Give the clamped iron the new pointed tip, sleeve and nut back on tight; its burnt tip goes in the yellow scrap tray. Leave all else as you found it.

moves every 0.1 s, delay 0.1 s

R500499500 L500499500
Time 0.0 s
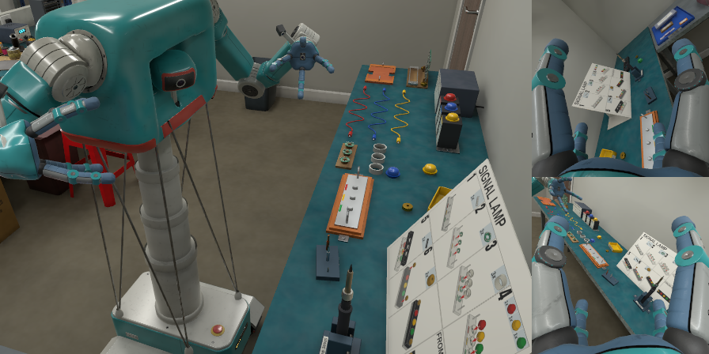C533 R437575390587507549543542420126t500427623i572500623m500572623r428500623e352614408 L523592516490508401400499510126t500573623i573500623m500427623r427500623e489633609

R500496500e509506499 L500496500e501494505
R499489500e523511498 L499488500e504482512
R500482500e530507497 L499481500e505473515
R500478500e529500497 L500478500e504470514
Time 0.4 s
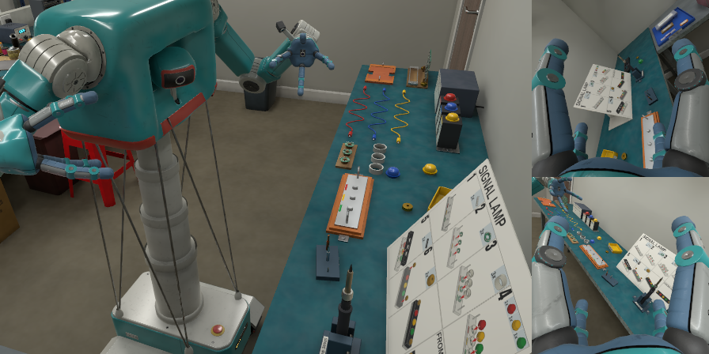C533 R437571390587506550543542420126t500427623i572500623m500572623r428500623e357616407 L522589516490508401400499510126t500573623i573500623m500427623r427500623e490630612

R500480500e526496499 L500480500e502471511
R500486500e522498499 L500486501e501478509
Re517503499 Le501489507
hold
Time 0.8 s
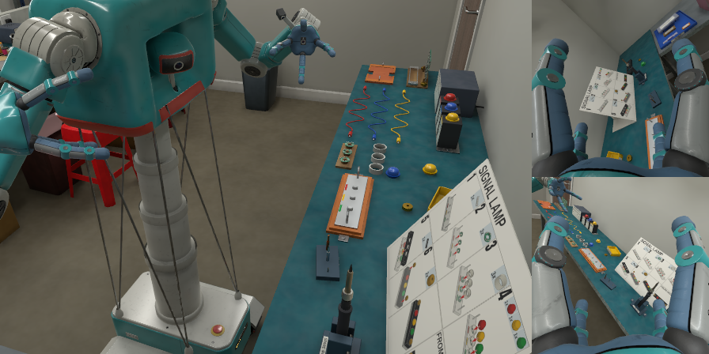C533 R437564390587506550543542420126t500427623i572500623m500572623r428500623e370616406 L523582517490508401400499510126t500573623i573500623m500427623r427500623e491617618

hold
hold
hold
B501500499
B505500492
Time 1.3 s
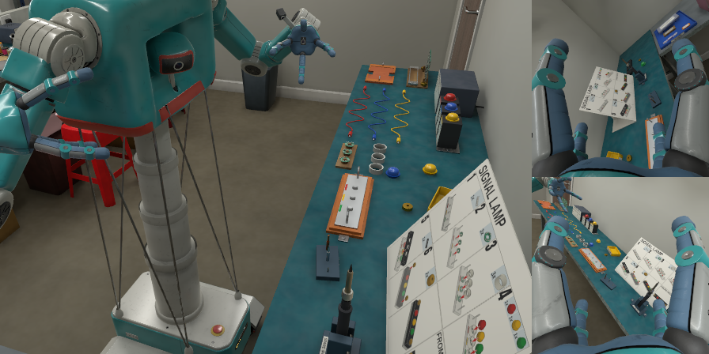C533 R437564390587506550543542420126t500427623i572500623m500572623r428500623e370616406 L523582517490508401400499510126t500573623i573500623m500427623r427500623e491617618

B511500481
R501500499 L501500498 B518499467
R500500499 B524499454
B530498445
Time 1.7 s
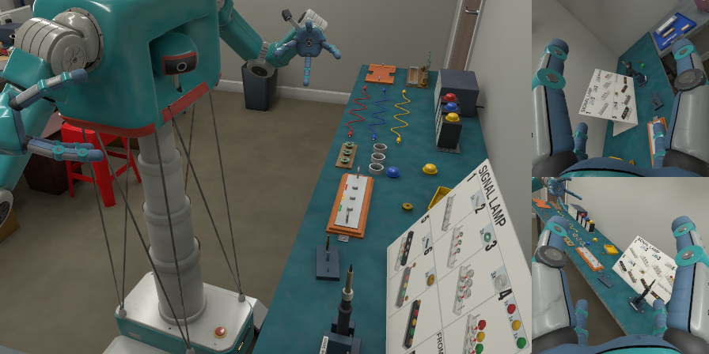C533 R436564388589506546539542418126t500427623i572500623m500572623r428500623e369616407 L526582510486508401401499514126t500573623i573500623m500427623r427500623e500617613

B536497437
R500499499 L501499498 B540497432
B542497428
R500499501500501500500 B544495424
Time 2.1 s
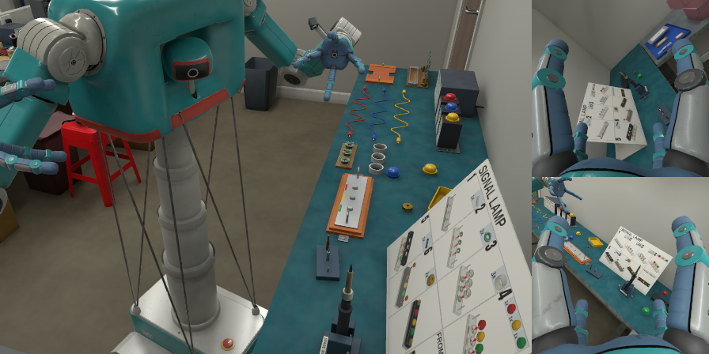C533 R425564381595506529524542412126t500427623i572500623m500572623r428500623e364616412 L537582485469508405405499532126t500573623i573500623m500427623r427500623e529617591

B544493427
B544492434
B542492442
R500498501 B538491452
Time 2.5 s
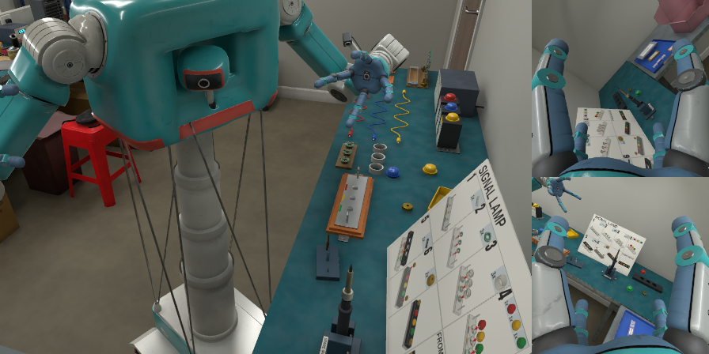C533 R409564377600506503500542409126t500427623i572500623m500572623r428500623e357616423 L543582449445508417416499555126t500573623i573500623m500427623r427500623e563617553

B534489461
L499498501 B530488470
R500499500 B525487479
R500499500500499500500 B520486490
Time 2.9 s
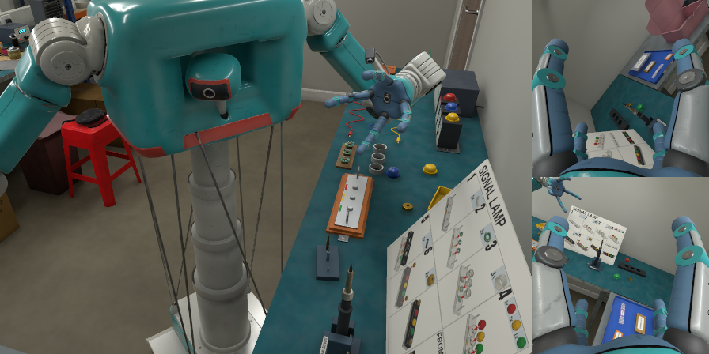C533 R398564377599506485483542411126t500427623i572500623m500572623r428500623e355616431 L543582423431508428428499569126t500573623i573500623m500427623r427500623e582617522

R501499500 L500499502 B513486503
hold
R499498503
hold
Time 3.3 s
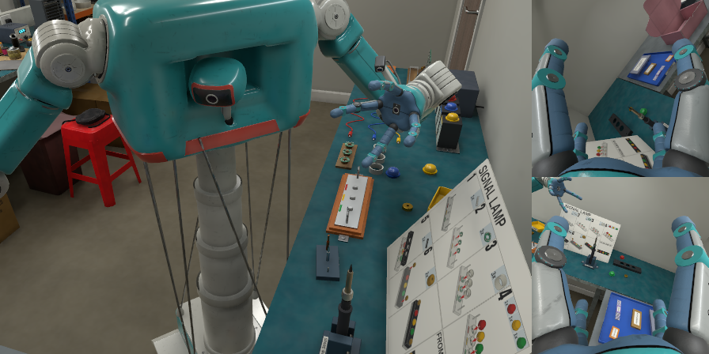C533 R398565373598507482481542411126t500427623i572500623m500572623r428500623e356616430 L545582415429508430430499572126t500573623i573500623m500427623r427500623e586617513

hold
hold
hold
hold
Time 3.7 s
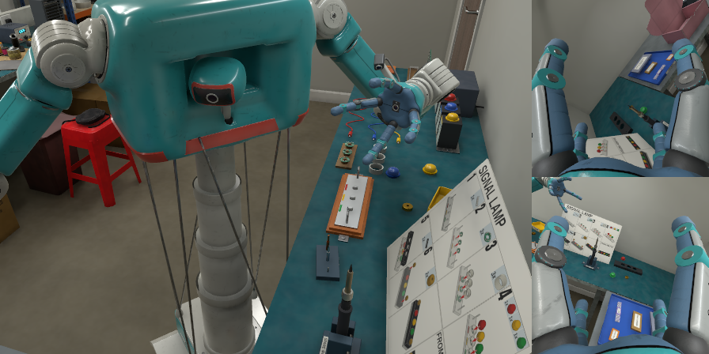C533 R399564373598506483482542411126t500427623i572500623m500572623r428500623e357616429 L545582416429508430430499571126t500573623i573500623m500427623r427500623e585617514

R507503491505500502500t500502500i499500500m500499500r501500500 L501503498502499496500t500498500i498500500m500502500r502500500 B500500500
R515507480511501504500t500510500i490500500m500490500r510500500 L503509495504498491500t500490500i490500500m500510500r510500500
R522511470516502505500t500512500i488500500m500488500r512500500 L505513492506497488500t500488500i488500500m500512500r512500500
R526514465519503506500t500510499i489500499m500489499r511500499 L506515490507497485500t500489500i489500500m500511500r511500500
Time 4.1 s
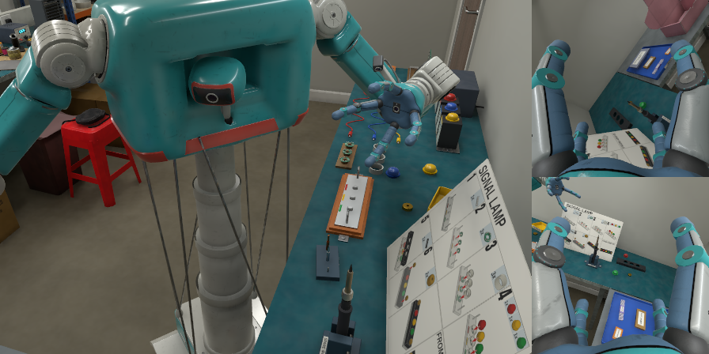C533 R403567368598512483479551416119t500434624i566500624m500566624r434500624e355613425 L546585415432517429428503570119t500566624i566500624m500434624r434500624e589613513

R528515462521504507500t500507499i490500499m500490499r510500499 L507516490508497484500t500493500i489500500m500511500r511500500
R529515461521505507500t500506500i489500500m500489500r511500500 L508516492508496483500t500494500i489500500m500511500r511500500
R529515461521506507500t500505500i488500500m500488500r512500500 L509514494508496483500t500495500i489500500m500511500r511500500
R530515462521507507500t500506500i488500500m500488500r512500500 L509512496508497483500t500495500i489500500m500511500r511500500
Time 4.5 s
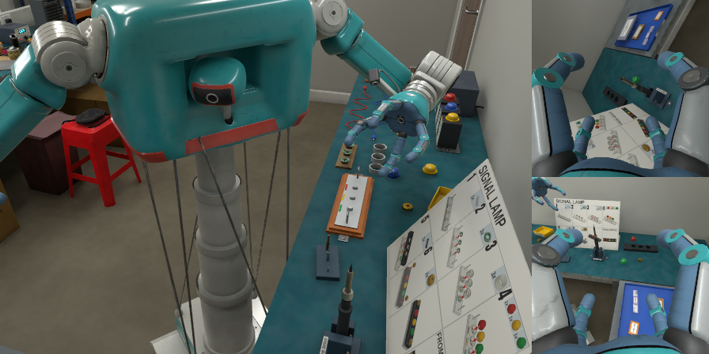C533 R416575351595528484469571437095t500444623i553500623m500553623r447500623e353604413 L549593411443541429426512566095t500556624i553500624m500447624r447500624e596605509

R533515464520508507500t500507500i488500500m500488500r512500500 L510511497508497483500t500494500i489500500m500511500r511500500
R537514468520508507500t500508500i488500500m500488500r512500500 L512510498508496483500t500492500i489500500m500511500r511500500
R542512475519508507500t500509500i488500500m500488500r512500500 L513508500508496484500t500491500i488500500m500512500r512500500
R546511482518509507500t500509500i488500500m500488500r512500500 L513506501508497484500t500491500i488500500m500512500r512500500
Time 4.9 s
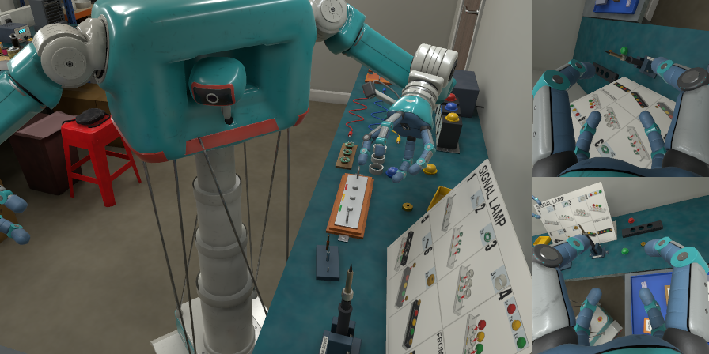C533 R429581337590541485456581462076t500451623i541500623m500541623r459500623e355597402 L554598410457560432427521565078t500549624i542500624m500458624r458500624e600599506

R549509488516509506500t500511500i488500500m500488500r512500500 L514504503508497483500t500491500i488500500m500512500r512500500
R551508492515509506500t500512500i493500500m500493500r507500500e525490469 L515503505508497483500t500488500i494500500m500506500r506500500
R552507494515509506500t500512500i495500500m500495500r505500500 L515501507507497483500t500487500i495500500m500505500r505500500
R552508495515509506500t500512500i496500500m500496500r504500500 L515499508507497483500t500497499i494500498m500506498r506500498
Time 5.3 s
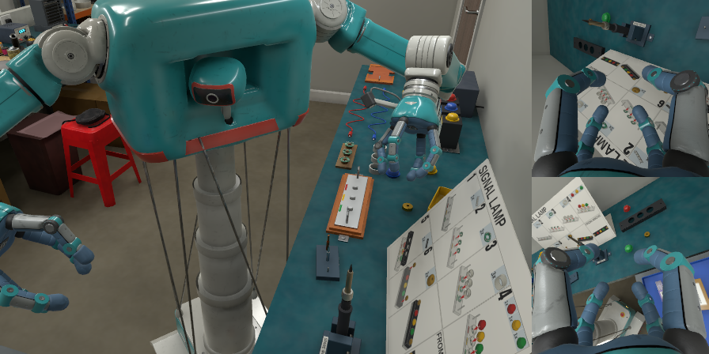C533 R453588331582555486443582493048t500466623i527500623m500527623r473500623e367590384 L562602411481578440431532565051t500535624i529500624m500471624r471500624e604588500

R551508495514510506500t500503499i493500498m500493498r507500498 L515497509508497483500t500490496i482500493m500518493r518500493
R551508494513511506500t500510496i480500492m500480492r520500492 L516495511508497484500t500496499i496500499m500504499r504500499e504484491
R551507495514511506500t500503499i496500499m500496499r504500499 L516494511508497484500t500488497i489500496m500511496r511500496
R551508497514512507500t500510497i490500496m500490496r510500496 L514494511507497485500t500501502i509500503m500491503r491500503
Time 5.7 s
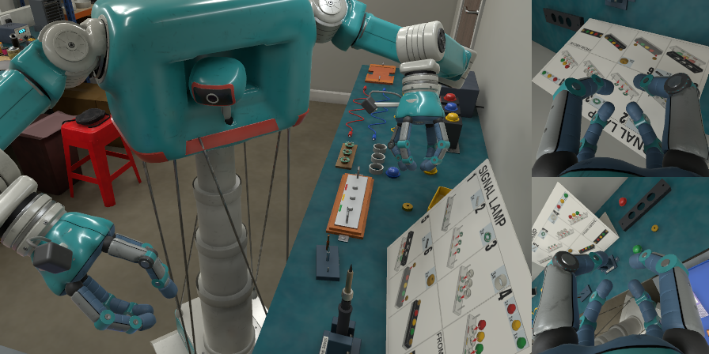C533 R475592328574566487437575519025t500477621i515500620m500515620r485500620e385586372 L569601416504586450438541566031t500526622i518500620m500482620r482500620e606581496

R550508502515514508500t500498502i510500504m500510504r490500504e551496483 L511495509505498488500t500502502
R549508509516516508500 L507496507504498492500
R546508517516517509500 L503497504
R542508522516518510500t500499501
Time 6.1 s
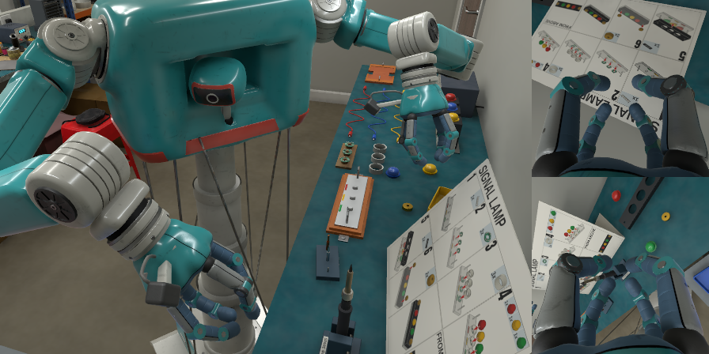C533 R494596329565576489436562545028t500478622i519500622m500519622r481500622e402585367 L574599419519588456442546568038t500526623i525500623m500475623r475500623e607577494

R539508525515520510500
R538507526514521510500
R537507526513521510500
R534507525513521510500
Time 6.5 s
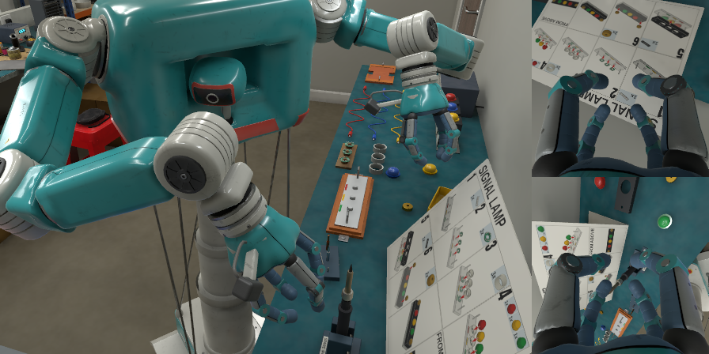C533 R512601339549587491446539575033t500477623i524500623m500524623r476500623e422581366 L574599419519588457442546568040t500527623i526500623m500474623r474500623e607576494

R529506525512521511500
R523504524510522511500e541494512
R516502523509523511500
R511502523508523511500
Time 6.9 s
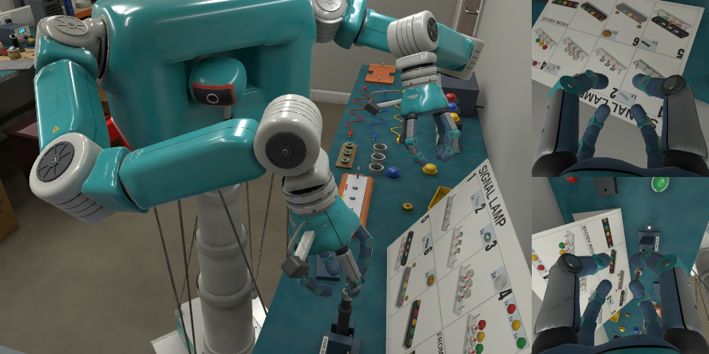C533 R525604350532595494469516594033t500477623i524500623m500524623r476500623e442577370 L574599419519588457442546568040t500527623i526500623m500474623r474500623e607577494

R509501523507523511500 L500498501
R509501523506523511500
R508501521505522511500e524486511
R507501519504520511500e521482510
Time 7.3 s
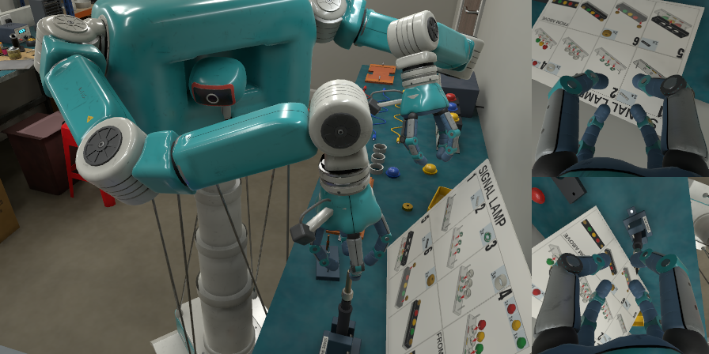C533 R530606361512599497506502600033t500477623i524500623m500524623r476500623e457572377 L574599419519588457442546568040t500527623i526500623m500474623r474500623e607576494

R505501515503516508500e515484507
R504500511502511505500
R501499506500505503500
R500498503500501501500
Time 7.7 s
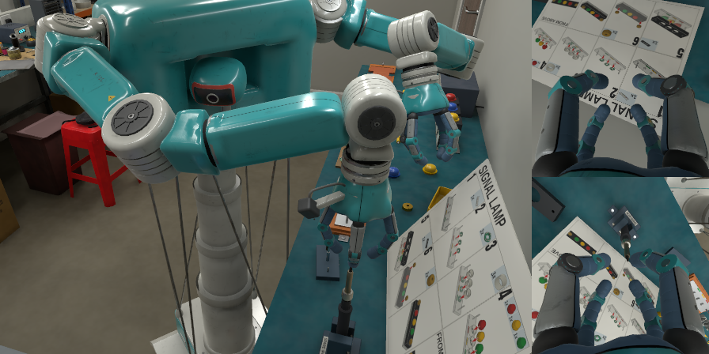C533 R532607366500600500527500596033t500477623i524500623m500524623r476500623e462568380 L574599419519588457442546568040t500527623i526500623m500474623r474500623e607576494

hold
hold
hold
hold
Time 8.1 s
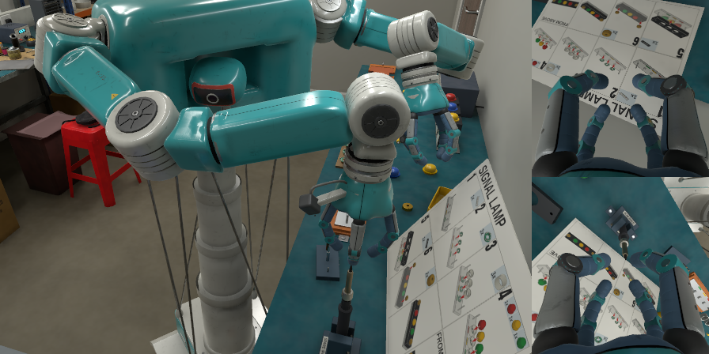C533 R532607367500600500527500596033t500477623i524500623m500524623r476500623e462568380 L574599419519588457442546568040t500527623i526500623m500474623r474500623e607576494

L499498501
R499498501 L498498501
hold
R499498501
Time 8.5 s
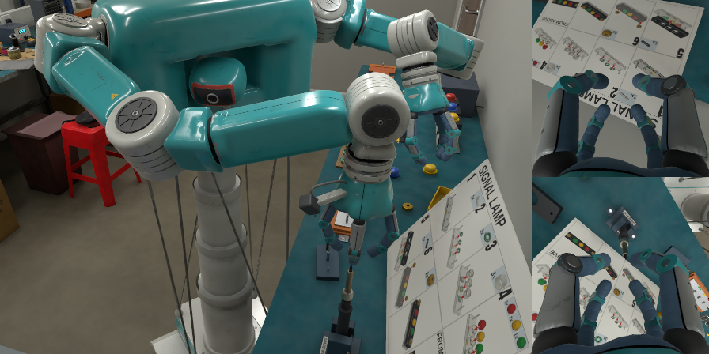C533 R531606367500600500527500596033t500477623i524500623m500524623r476500623e462568380 L574599419519588457442546568040t500527623i526500623m500474623r474500623e607576494

hold
hold
R499503502500507500500
R500508504500514500500
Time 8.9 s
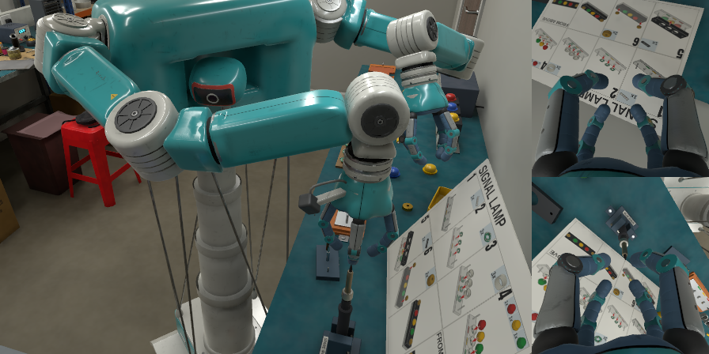C533 R531606367500600500527500596033t500477623i524500623m500524623r476500623e462568380 L574599419519588457442546568040t500527623i526500623m500474623r474500623e607576494

R500513505500520500500
R500516505499525500500
R500519505500528500500
R500522503500528500500
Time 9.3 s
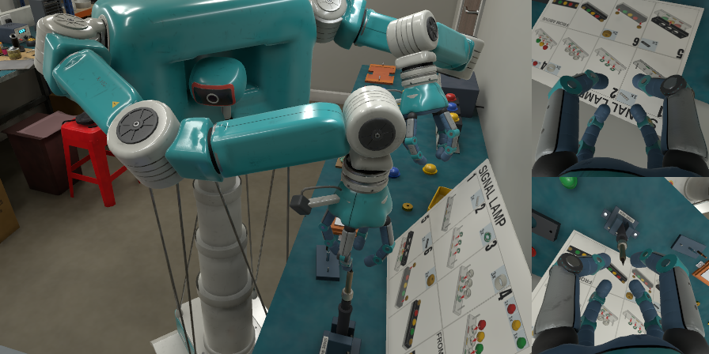C533 R531612368500600500553500585033t500477623i524500623m500524623r476500623e461572380 L574599419519588457442546568040t500527623i526500623m500474623r474500623e607576494

R500525502500528500500
R500526501500528500500
R500524501500526500500
R499522501500523500500
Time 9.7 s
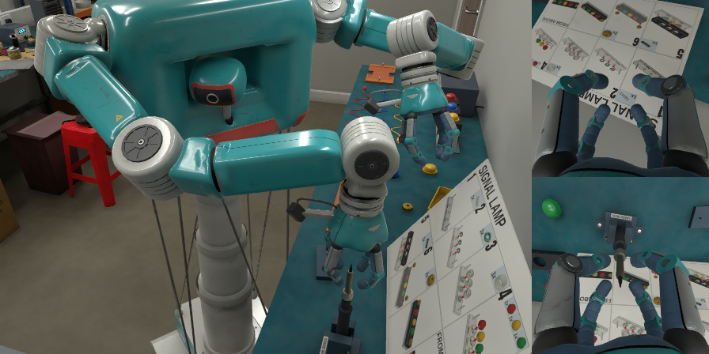C533 R532623369500600500584500555033t500477623i524500623m500524623r476500623e461579382 L574599419519588457442546568040t500527623i526500623m500474623r474500623e607576494

R499516501500518500500
R499511501499513500500
R500505501
R500500501500502500500
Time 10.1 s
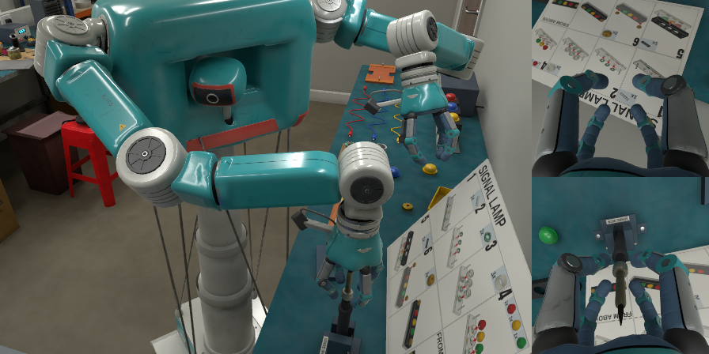C533 R532632369500600500596500529033t500477623i524500623m500524623r476500623e461583384 L574599419519588457442546568040t500527623i526500623m500474623r474500623e607576494

hold
hold
R499499500t500504500i496500500m500496500r504500500
Rt500512500i488500500m500488500r512500500
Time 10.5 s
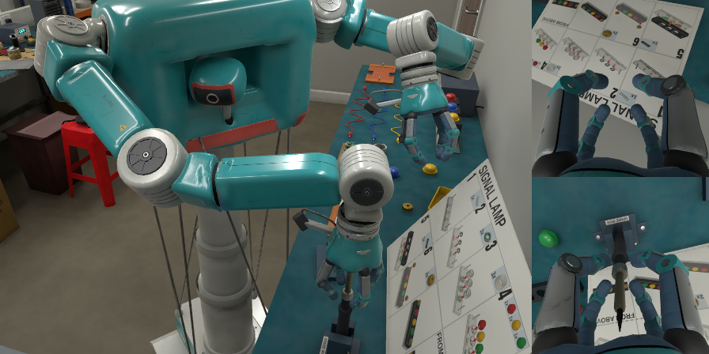C533 R532632369500600500596500527033t500477623i524500623m500524623r476500623e461583384 L574599419519588457442546568040t500527623i526500623m500474623r474500623e607576494

Ri488500500m500488500r512500500
R500498500500499500500t500506498i490500496m500490496r510500496
Rt500514492i478500487m500478487r522500487
Rt500520487i472500480m500472480r527500481
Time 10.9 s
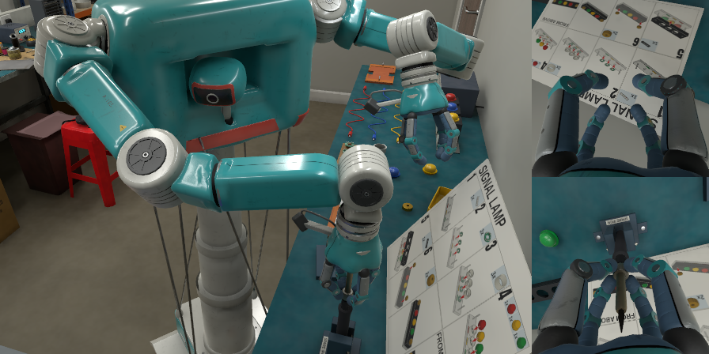C533 R532632369500600500596500528014t500486623i514500623m500514623r487500622e461583384 L574599419519588457442546568040t500527623i526500623m500474623r474500623e607576494

Rt500522485i469500476m500470477r529500478
R499497501500498500500t500523484i467500474m500469476r530500477
R499498501500492500500t500521486i469500477m500472479r526500481
R499499502500483500500t500515491i476500484m500479487r519500488
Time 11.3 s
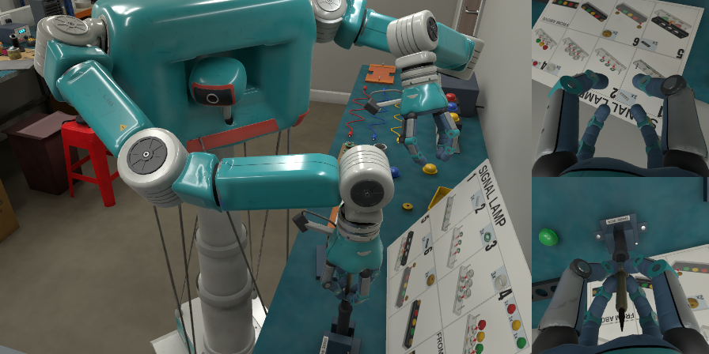C533 R532632369500600500596500530010t500488622i513500622m500511621r490500621e461583384 L574599419519588457442546568040t500527623i526500623m500474623r474500623e607576494

R499499501500467500500t500518488i473500481m500476483r523500484
R499499501500453500500t500516490i476500484m501478486r521500486
R499499501500447499500t500518488i474500481m501475482r524500483e499499498
R499499501500445499500t500520486i471499478m501472479r527499480
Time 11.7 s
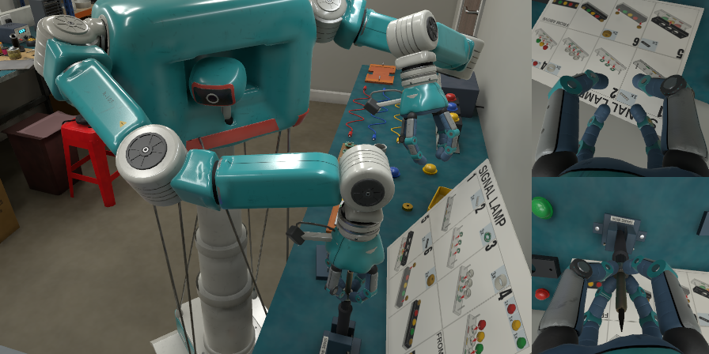C533 R532632369500600500565500576010t500488622i513500622m500512622r489500622e461581383 L574599419519588457442546568040t500527623i526500623m500474623r474500623e607576494

R499499501500444500500t500516490i477499484m501478485r521499486
R499499501500445500500t500518489i474499482m501475483r524499483
R499499500500446500500t500517489i475499483m501477484r523499484
R499499500500445500500t500518488i474499482m501475483r524499483
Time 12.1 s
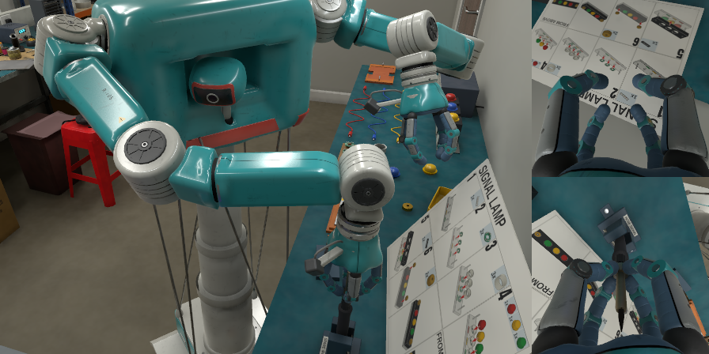C533 R532632369500600500498500600010t500488622i512500622m500512622r489500622e461579382 L574599419519588457442546568040t500527623i526500623m500474623r474500623e607576494

R499500500500445500500t500520486i471499478m501472479r527499479
R499500500500445499500t500522484i469499475m501470476r530499476
R499500500500445499500i469499475m501470476r530499476
R499500500500445500500i469499475m501470476r529499477
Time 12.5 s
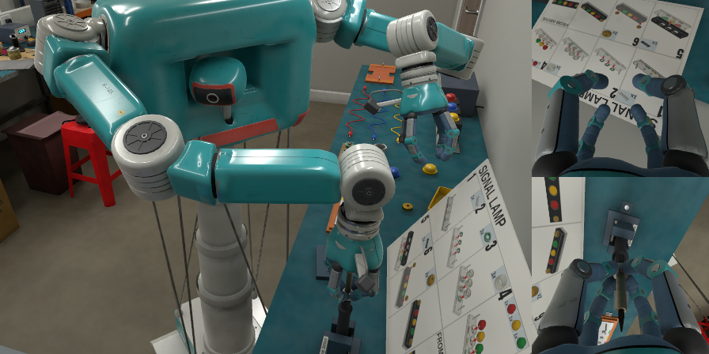C533 R532632369500600500425500566010t500488621i512500622m500512622r489500621e460577381 L574599419519588457442546568040t500527623i526500623m500474623r474500623e607576494

R499500500500445500500i469499476r529499477e501498499
R499500500500445500500
R499500500501446500500
R500500500501445500500
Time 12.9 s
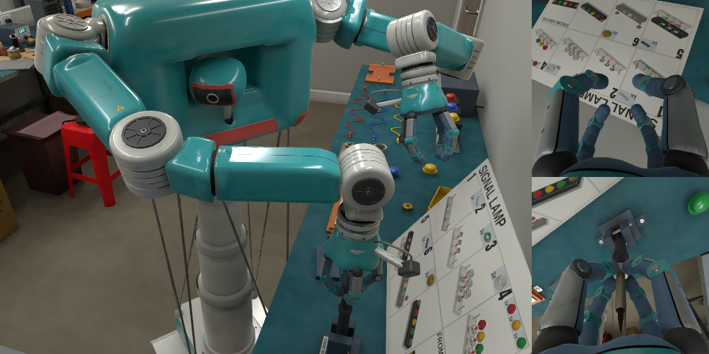C533 R532632369500600500402500479010t500488621i512500622m500512622r489500621e460574380 L574599419519588457442546568040t500527623i526500623m500474623r474500623e607576494

R500500500500445499500
R500500500500445499500
R500500501500446500500e500501501 L500499501
R500500501500446500500
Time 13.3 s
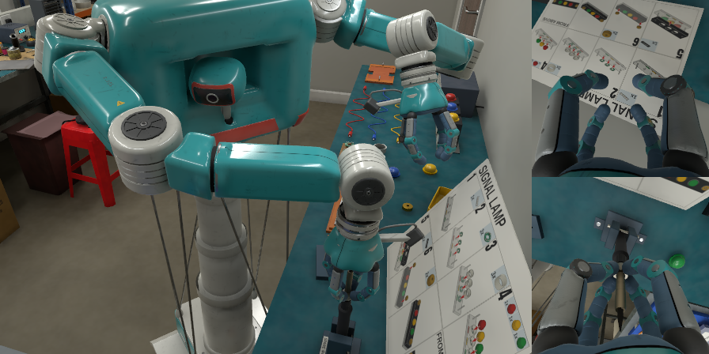C533 R531632369500600500440500420010t500488621i512500621m500512622r489500621e460573380 L574599419519588457442546568040t500527623i526500623m500474623r474500623e607576494

R500501501501445500500i469499476m501470477r529499477
R500501501501445500500i469499476m501470477r529499477
R500501501500445499500i469499476m501470477r529499477
R500501501500445499500i469499476m501470477r529499477
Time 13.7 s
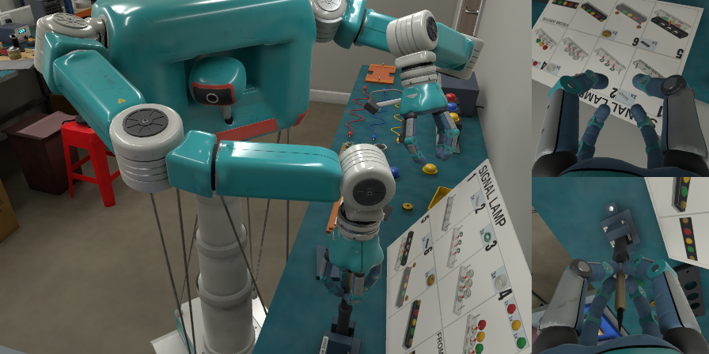C533 R531632369500600500528500404010t500488621i512500621m500512622r489500621e460571379 L574599419519588457442546568040t500527623i526500623m500474623r474500623e607576494

R500501501501445500500i469499476m501470477r529499477
R500501501501449500500i469499476m501470477r529499477
R500501501500468500500i469499475m501470476r529499477
R500501501500488500500i469498476m501470476r529498477
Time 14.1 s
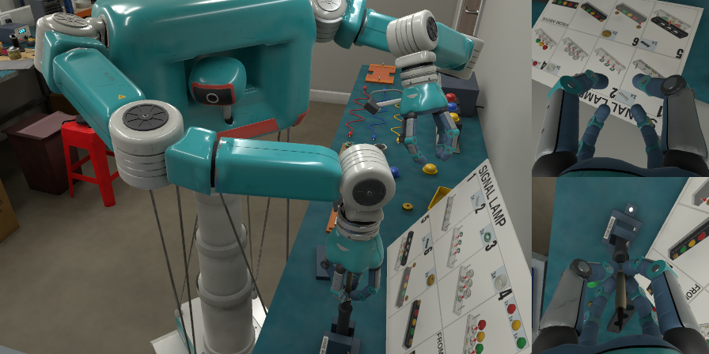C533 R532632369500600500586500449010t500488621i512500621m500512622r489500621e460570379 L574599419519588457442546568040t500527623i526500623m500474623r474500623e607576494

Ri469498475m501470476r529498477
Ri469498475m501470476r529498477
Rt500517489i475499483m501476484r523499484
R500501501500502500500t500506497i491499496m500491496r509499496
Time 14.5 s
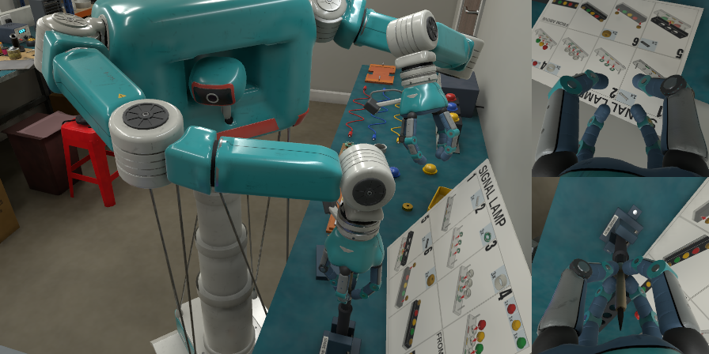C533 R532632369500600500589500454010t500488621i512500621m500512621r489500621e461570379 L574599419519588457442546568040t500527623i526500623m500474623r474500623e607576494

R500501501500503500500t500499500i501500500m500501500r499500500
R499501501500506500500t500498500i502500500m500502500r498500500
R499501502500512500500t500497499i502500499m500503499r497500499
R500500501500529500500t500497500i503500500m500503500r497500500
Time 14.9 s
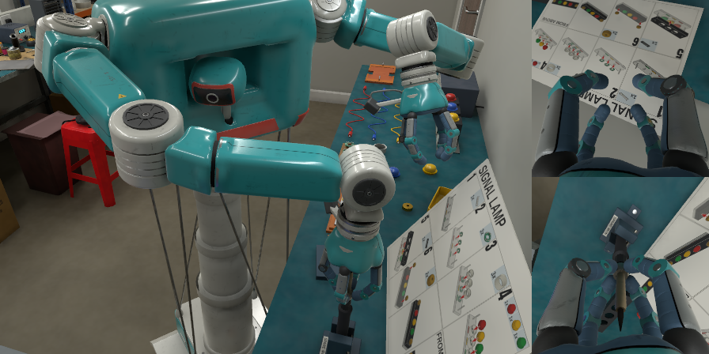C533 R531632369500600500587500450015t500486622i515500622m500514622r487500622e460570379 L574599419519588457442546568040t500527623i526500623m500474623r474500623e607576494

R500499501500546500500i502500500m500502500e500505501
R500498501499553500500t500499500i502500500m500502500r497500500
R500498501499555500500t500498501i502500501m500503501r497500501
R499498501500555500500t500497501i503500501m500503501r497500501
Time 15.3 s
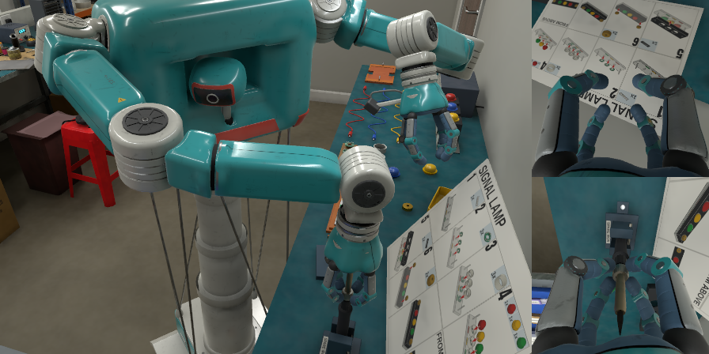C533 R532632369500600500535500406020t500483622i517500622m500517622r483500622e460572379 L574599419519588457442546568040t500527623i526500623m500474623r474500623e607576494

R499499501500555500500m500503501r497500501
R500499501500555500500
R500498501500556500500t500499500e501507502
R500498501500555501500i501500500
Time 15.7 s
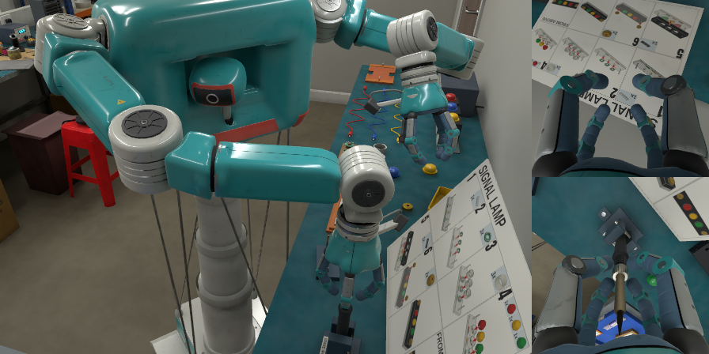C533 R532632369500600500463500407025t500481623i520500623m500520623r481500623e460572380 L574599419519588457442546568040t500527623i526500623m500474623r474500623e607576494

R499499501499555501500
R499499501499555500500
R500498501500555500500
R500498500500555500500
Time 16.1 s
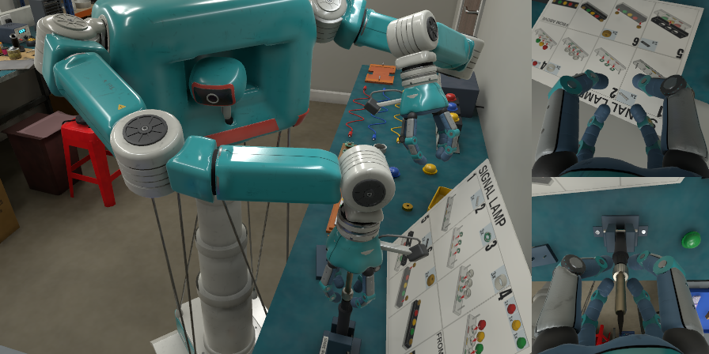C533 R531632369500600500403500474026t500480623i520500623m500520623r480500623e460575380 L574599419519588457442546568040t500527623i526500623m500474623r474500623e607576494

R500499501499555500500
R499499501499556500500
R499498501500556500500e500507502
R499498500500555501500
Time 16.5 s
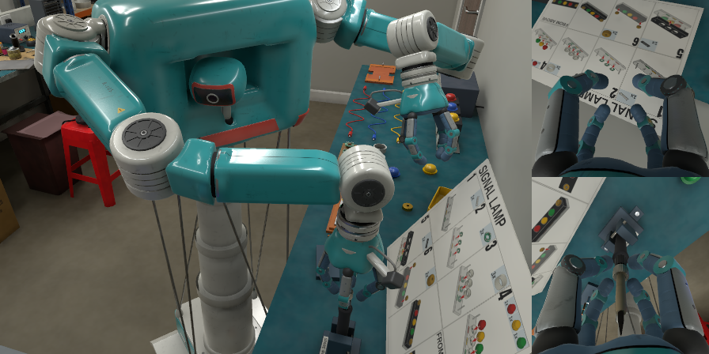C533 R531632369500600500416500555026t500480623i520500623m500520623r480500623e460577381 L574599419519588457442546568040t500527623i526500623m500474623r474500623e607576494

R500499501500555501500
R500499501499555500500
R500499501499555500500
R499498501500555500500e501509504
